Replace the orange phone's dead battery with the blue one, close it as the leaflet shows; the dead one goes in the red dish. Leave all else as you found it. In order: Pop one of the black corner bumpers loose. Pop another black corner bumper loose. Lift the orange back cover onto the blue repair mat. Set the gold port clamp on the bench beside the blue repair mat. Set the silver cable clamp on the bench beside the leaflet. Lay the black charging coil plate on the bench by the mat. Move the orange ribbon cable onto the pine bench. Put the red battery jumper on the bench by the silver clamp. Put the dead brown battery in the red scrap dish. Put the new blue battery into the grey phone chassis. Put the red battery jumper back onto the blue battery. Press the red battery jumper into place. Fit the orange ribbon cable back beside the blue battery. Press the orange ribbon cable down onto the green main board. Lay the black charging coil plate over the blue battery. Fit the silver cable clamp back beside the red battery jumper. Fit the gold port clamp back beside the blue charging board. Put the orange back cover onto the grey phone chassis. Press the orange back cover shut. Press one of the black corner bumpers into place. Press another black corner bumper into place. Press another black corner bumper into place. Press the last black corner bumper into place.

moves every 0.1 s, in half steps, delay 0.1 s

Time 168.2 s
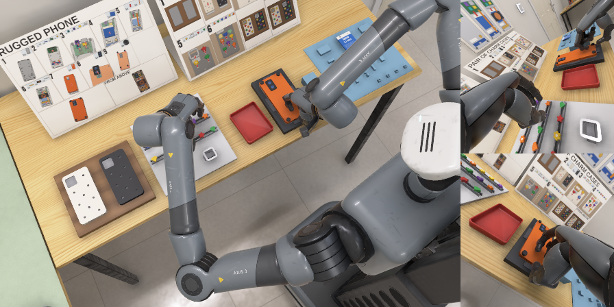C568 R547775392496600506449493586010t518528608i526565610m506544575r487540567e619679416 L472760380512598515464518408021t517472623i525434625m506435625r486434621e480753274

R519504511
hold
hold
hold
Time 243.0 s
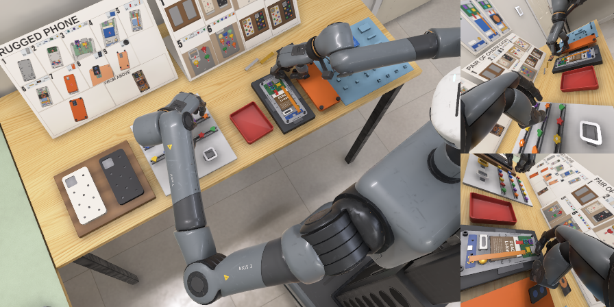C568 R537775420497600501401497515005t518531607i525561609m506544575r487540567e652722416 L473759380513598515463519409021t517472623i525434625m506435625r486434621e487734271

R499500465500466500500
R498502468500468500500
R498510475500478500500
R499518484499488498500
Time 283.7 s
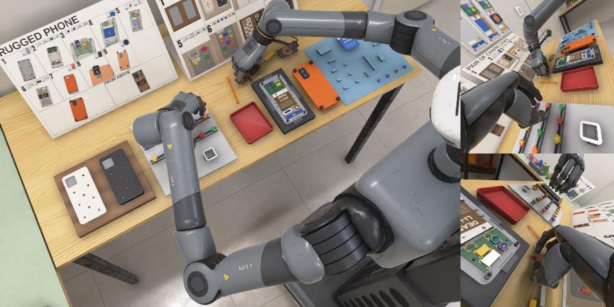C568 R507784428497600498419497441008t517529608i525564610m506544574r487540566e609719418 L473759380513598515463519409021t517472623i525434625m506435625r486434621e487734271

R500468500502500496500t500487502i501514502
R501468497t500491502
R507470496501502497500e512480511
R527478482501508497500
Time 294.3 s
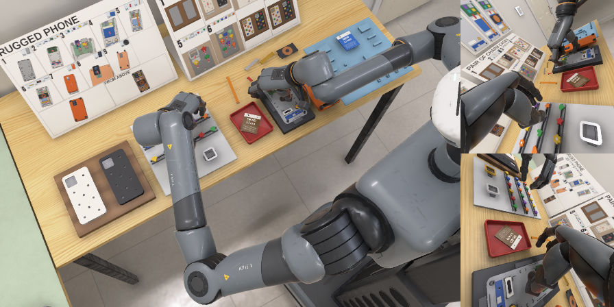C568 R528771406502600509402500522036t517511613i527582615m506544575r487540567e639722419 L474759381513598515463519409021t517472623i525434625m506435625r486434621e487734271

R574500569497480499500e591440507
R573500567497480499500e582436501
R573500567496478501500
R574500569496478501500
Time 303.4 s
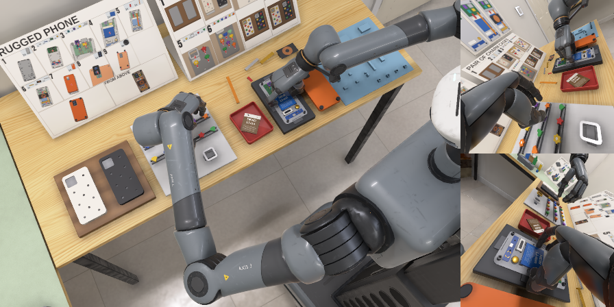C568 R534780406499600497407498464030t517515609i527579611m506545565r487542558e644711423 L474759380513598515463519409021t517472623i525434625m506435625r486434621e487734271

Ri500502501
Rt500499501i500502501
R502500499i500502501
R503498501t500499501
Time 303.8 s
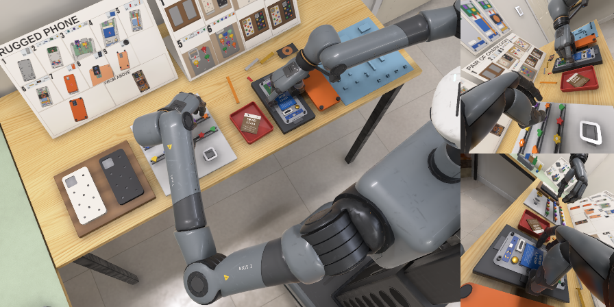C568 R534779406499600497407498464032t517513610i527580612m506544569r487542561e644711423 L473759380513598515463519409021t517472623i525434625m506435625r486434621e487734271

R501496502
R500490500i500501500
R499482498i500500499m500500502r500499502
R499482498i500499499m500500504r500499504
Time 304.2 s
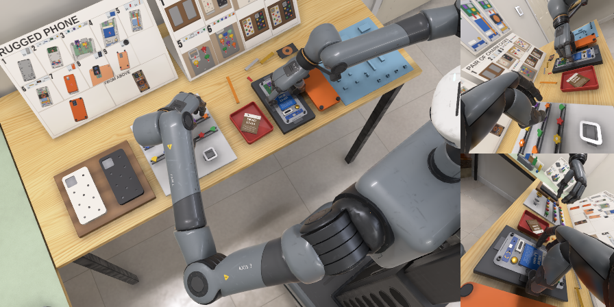C568 R535777406499600497407498464034t517513611i527581612m506544569r487541561e644710423 L473759380513598515463519409021t517472623i525434625m506435625r486434621e487734271

R500490500m500500504r500499504
Rm500500503r500500503
Rm500500502r500500502
hold
R494496506499498503500t500505497i499494498m500500501r500500501
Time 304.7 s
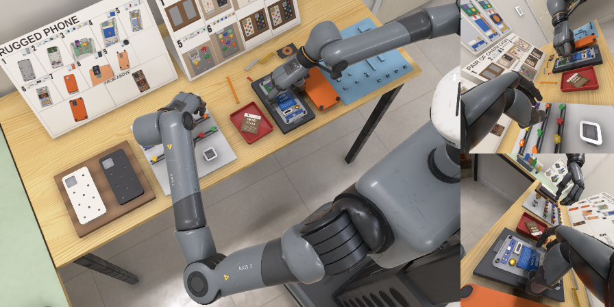C568 R535776406499600497407498464033t517513611i527580612m506544574r487540566e644709423 L473759380513598515463519409021t517472623i525434625m506435625r486434621e487734271

R483486514502494506500t500511497i499489498
R462486530502490506500t500511498i499489498
R439492549501484504500t500509499i499491499
R425498561501478502500t500508499i499494499
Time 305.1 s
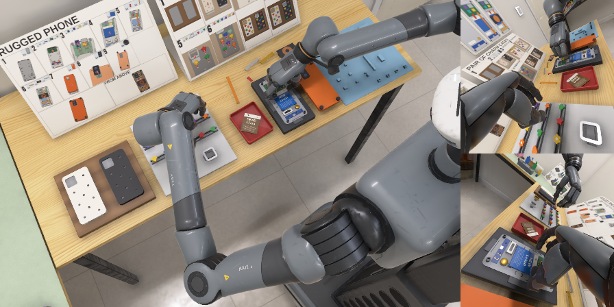C568 R529774411496600497409495459018t517523608i526569609m506544575r487540567e637709424 L474759380513598515463519409021t517472623i525434625m506435625r486434621e487734271

R422500563500478500500i499495500
R426500558500480500500t500505500i499495500
R436502552503482501500t500496500i500499500
R455512537503486501500t501498499i500496498m500500498r500500498
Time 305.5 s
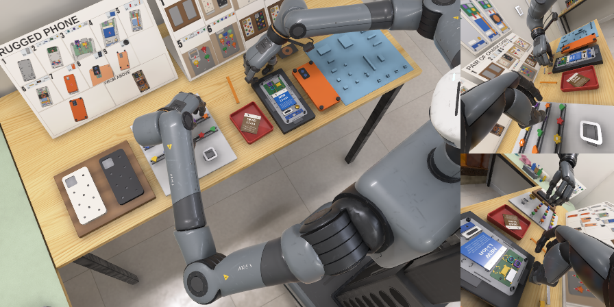C568 R512774424496600496417494445007t517530608i525562609m506544575r487540567e616712423 L473759380513598515463519409021t517472623i525434625m506435625r486434621e487734271

R479524519t500501500i500498500m500500501r500499500
R494532506m500500501r500500501
R499534503t500504501r500500501
R501526502t500500499i500499500
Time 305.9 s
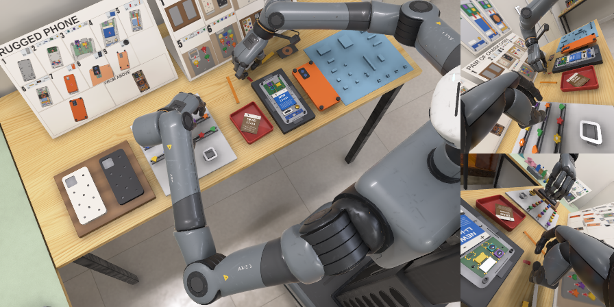C568 R508780427496600496419495441006t517530608i525560609m506544575r487540567e610715420 L473759380513598515463519409021t517472623i525434625m506435625r486434621e487734271

R500512500t501502498i500496498m500500497r500500497
R500502500t500499500i500499500m500499500r500499500
Rt500502500i500499499m500500499r500500499
Rt499501501i500502501m500500501r500500502
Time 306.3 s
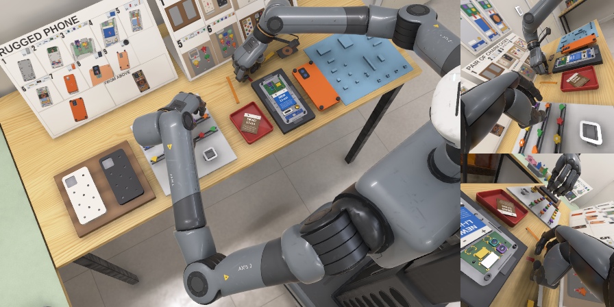C568 R508782428496600497419495441004t518531607i525558608m506543574r487540566e609716420 L473759380513598515463519409021t517472623i525434625m506435625r486434621e487734271

R500504500
R500510500500502500500i500502501m500500501r500500501e498498501
R500514500
R501516502500504500500
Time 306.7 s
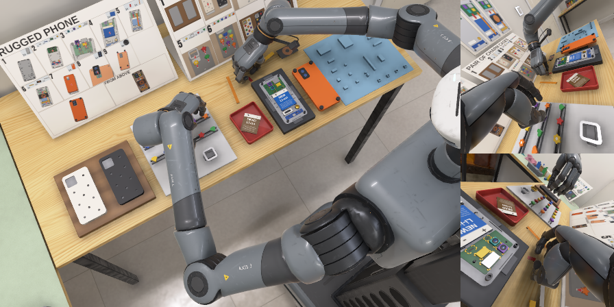C568 R508784428496600497419495442003t517532607i525560609m506544575r487540567e609716420 L473759380513598515463519409021t517472623i525434625m506435625r486434621e487734271

R503514501
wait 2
Rt501500500
hold
R500500500t500505500i499495500
R500502500t500505500
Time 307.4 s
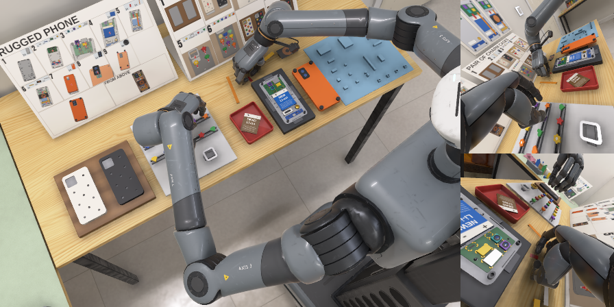C568 R508786428496600497418495443003t517532607i525560609m506544575r487540567e609716419 L473759380513598515463519409021t517472623i525434625m506435625r486434621e487734271

Ri500495500
Rt500503500i499495500
Rt500499500i500499499
Rt501501499i500497498m500500499r500500498
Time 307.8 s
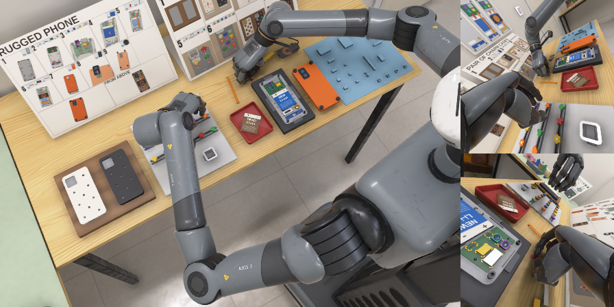C568 R508786428496600497418495443000t517536608i525555610m506544575r487540567e609716419 L473759380513598515463519409021t517472623i525434625m506435625r486434621e487734271

Rt501502498i500497497m500500497r500500497
Rt501504498i500496498r500500497
Rm500500497r500500497
Rm500500497r500500497
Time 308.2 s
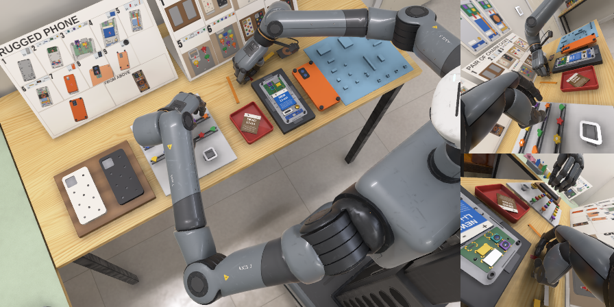C568 R508786428496600497418495443000t517536607i525555609m506544572r487540564e609717419 L473759380513598515463519409021t517472623i525434625m506435625r486434621e487734271

Rm500500497r500500497
Rm500500497r500500497
hold
R500494500m500500497r500501498
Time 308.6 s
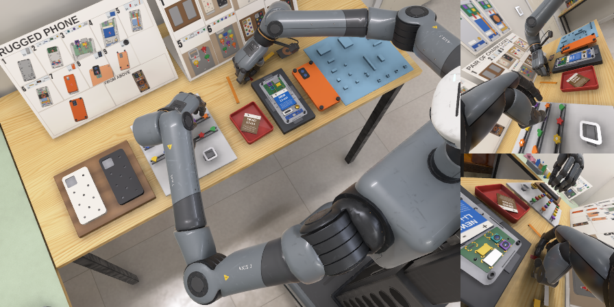C568 R508786428496600497418495443000t517536607i525555609m506544568r487540560e609717419 L473759380513598515463519409021t517472623i525434625m506435625r486434621e487734271

R500480500
R500468500
R500466500m500501499r500501499
R503468498
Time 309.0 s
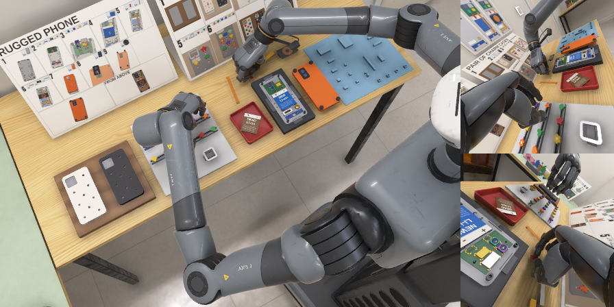C568 R508782428496600497418495443000t517536607i525555609m506544566r487541558e611714420 L473759380513598515463519409021t517472623i525434625m506435625r486434621e487734271

R508470495500502500500
R524478482500510500500
R548490464500518500500e573484519
R566496452500522500500
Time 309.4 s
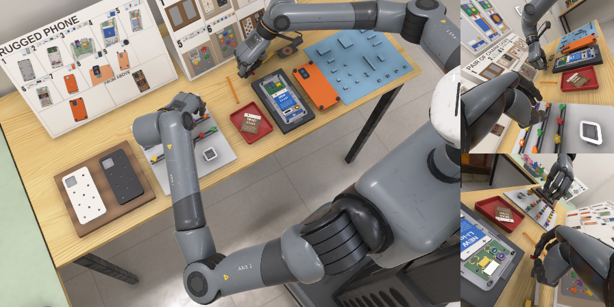C568 R511776425496600497415495447000t517536607i525555609m506545565r487542558e620711424 L473759380513598515463519409021t517472623i525434625m506435625r486434621e487734271

R575498446500524500500
R565506450497522499500
R545514463497516499500
R525516479500508500500
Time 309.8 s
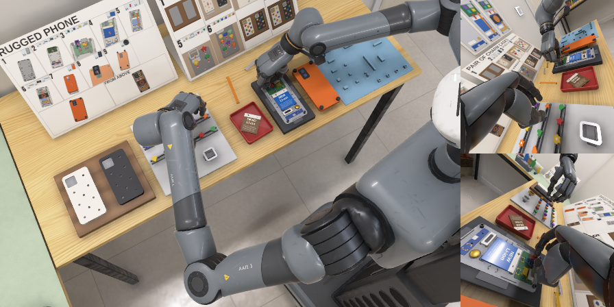C568 R526776414495600498407495463000t517536607i525555609m506545565r487542558e638709424 L474759380513598515463519409021t517472623i525434625m506435625r486434621e487734271

R509508492500502500500
hold
hold
R499502498499502498500
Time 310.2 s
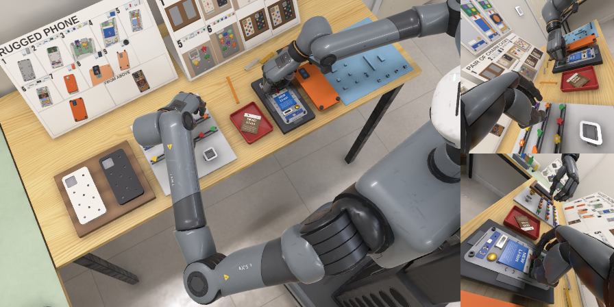C568 R528778413495600498407495465000t517536607i525555609m506545565r487542558e639710424 L473759380513598515463519409021t517472623i525434625m506435625r486434621e487734271

R499504498
R496506498500504500500
hold
R499502498
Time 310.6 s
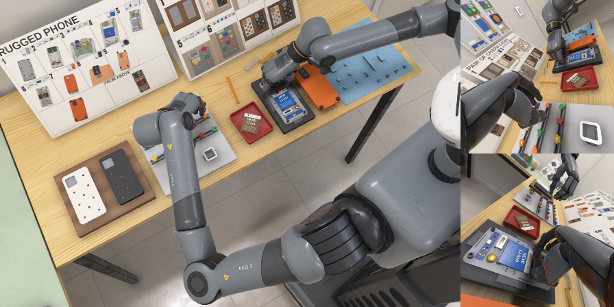C568 R527779412496600498406495467000t517536607i525555609m506545565r487542558e638711424 L473759380513598515463519409021t517472623i525434625m506435625r486434621e487734271

hold
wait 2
Rt500502499i500498499
Rt500499500i500499500
Ri500501500
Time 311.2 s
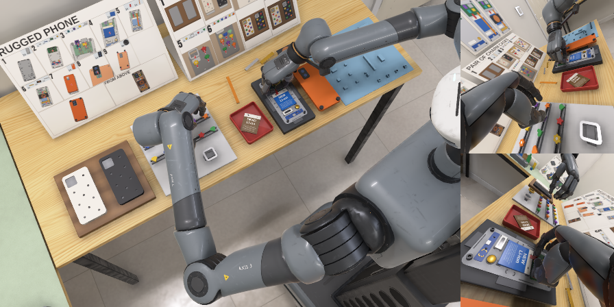C568 R527779412496600498406495467000t517536607i525554609m506545565r487542558e638711424 L473759380513598515463519409021t517472623i525434625m506435625r486434621e487734271

Rt500498500i500502500
Rt500496500i500506500m500500502r500500501
Rt500496500i501507500m500499505r500499505
Rm500499507r500499505
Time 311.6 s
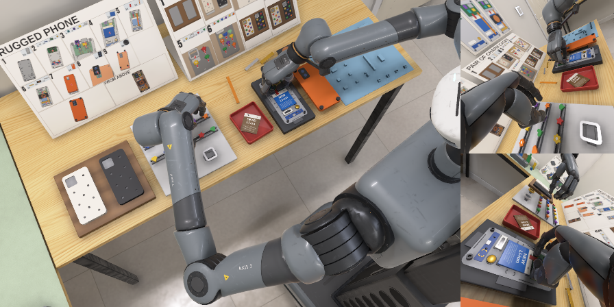C568 R527779412496600498406495467003t517532607i525560609m506544567r487541559e638711424 L473759380513598515463519409021t517472623i525434625m506435625r486434621e487734271

Rr500499506
Rm500500504r500499504
Rm500500503r500500503
Rr500500502
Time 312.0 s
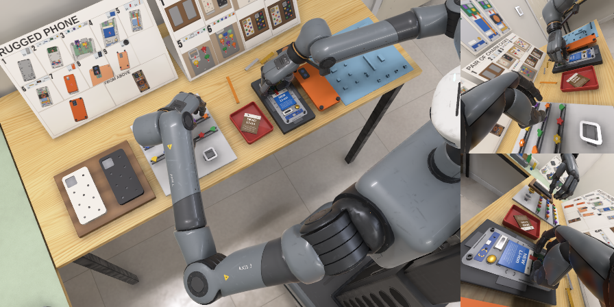C568 R527779412496600498406495467006t517531607i525562609m506544574r487540566e638711424 L473759380513598515463519409021t517472623i525434625m506435625r486434621e487734271

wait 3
R500496500497502499500
R496494498496504498500
R489494495489508495500
R483496492483512492500
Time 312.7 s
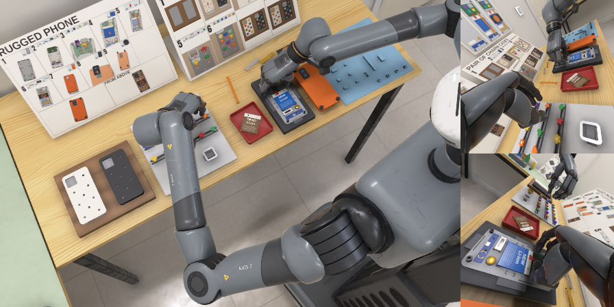C568 R527778412497600495405496469006t517531607i525562609m506544575r487540567e637711424 L474759380513598515463519409021t517472623i525434625m506435625r486434621e487734271

R486502497488508493500
R494508499
R501510502
R503510501
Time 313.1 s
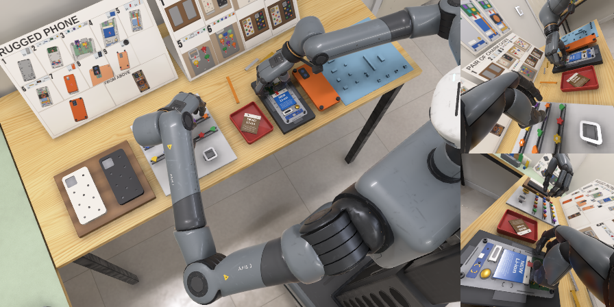C568 R525779411500599489404497474005t517531607i525562609m506544575r487540567e635712424 L473759380513598515463519409021t517472623i525434625m506435625r486434621e487734271

R503512501t500499501
R503514501
R501516502t500498502
R501518502t500498503
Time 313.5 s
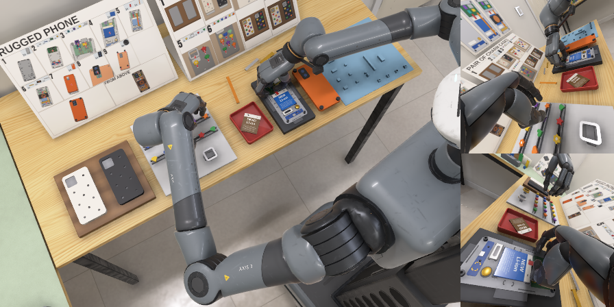C568 R525780411500599489404497474005t518532606i525562609m506544575r487540567e635712424 L474759380513598515463519409021t517472623i525434625m506435625r486434621e487734271

R503518501t499498504
R503518501t498497504
Rt498496505
hold
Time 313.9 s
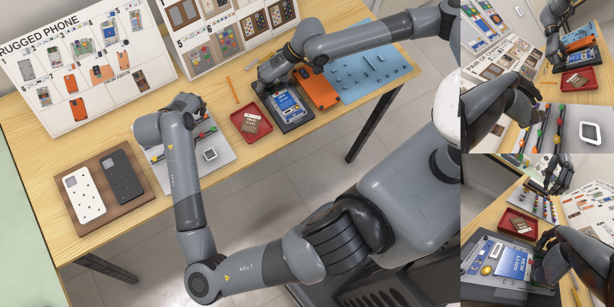C568 R525780411500599489404497474004t518533605i525562609m506544575r487540567e635712424 L474759380513598515463519409021t517472623i525434625m506435625r486434621e487734271

hold
R502516499t498495506
R502512499t497494506
R502510499
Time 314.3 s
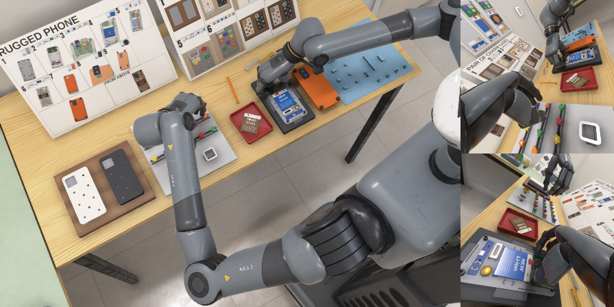C568 R525780411500599489404497474004t518532606i525562609m506544575r487540567e635712424 L474759380513598515463519409021t517472623i525434625m506435625r486434621e487734271

R500510500t498494505
R501508502
R503506501
R503504501
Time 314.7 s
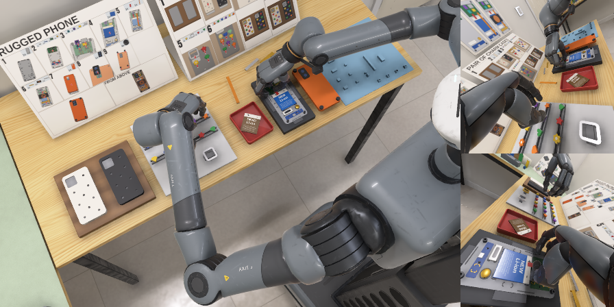C568 R524779411500599489404497474006t517531609i525562609m506544575r487540567e634712424 L474759380513598515463519409021t517472623i525434625m506435625r486434621e487734271

R503502501t499495502
R503502501
R503500501t499496501
Rt500497500
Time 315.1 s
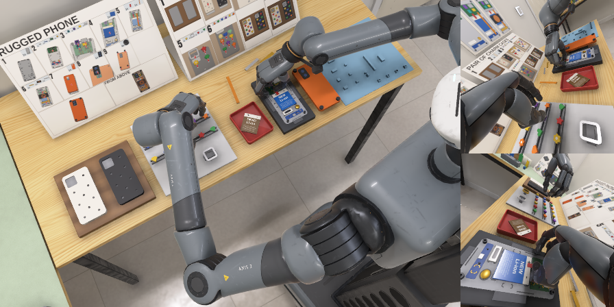C568 R524779411500599489404497474008t516529610i525562609m506544575r487540567e635712424 L473759380513598515463519409021t517472623i525434625m506435625r486434621e487734271

R502498499
R500492500t500500499e499490503
R500486500t501502498
Rt501503498
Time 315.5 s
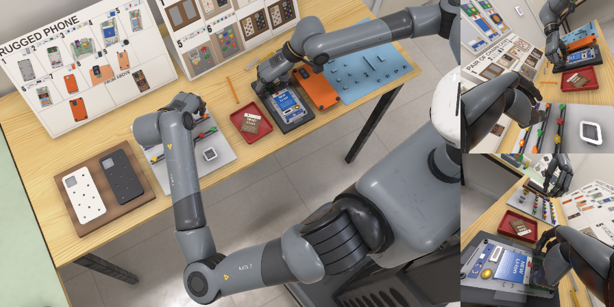C568 R525777411500599489404497474010t516527610i525562609m506544575r487540567e635710424 L473759380513598515463519409021t517472623i525434625m506435625r486434621e487734271

Rt501503498
hold
hold
R493490500511502498500
